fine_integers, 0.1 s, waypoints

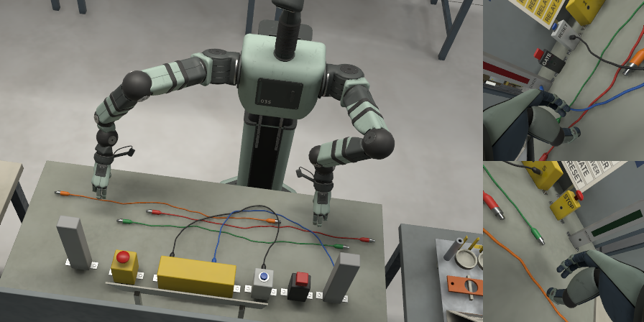R 378 -549 65, 1 -12 -99, 100 0 0, 29, tips 13 18 104, 20 60 105, 5 60 105, -9 34 55. L 375 189 65, 0 12 -99, -100 -1 0, 30, tips 13 -18 105, 20 -60 105, 6 -61 106, -8 -33 56. Base. Camera 1434 -82 1740, -60 -1 -80, -10 99 7
37846,-54873,6524,21513,21595,-1276,2901,1304,1847,10432,2008,6032,10501,512,5983,10533,-869,3377,5530,37539,18912,6453,-21719,21522,1330,2970,1286,-1796,10478,1962,-5994,10524,565,-6058,10552,-848,-3345,5570,0,0,0

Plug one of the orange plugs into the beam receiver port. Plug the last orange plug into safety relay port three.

37866,-54589,6641,21433,21639,-1300,2888,1312,1851,10433,2010,6018,10500,515,5976,10536,-869,3331,5568,37600,19175,6396,-21710,21515,1358,3047,1272,-1809,10478,1963,-5988,10526,568,-6021,10579,-849,-3347,5499,-109,-3059,-17
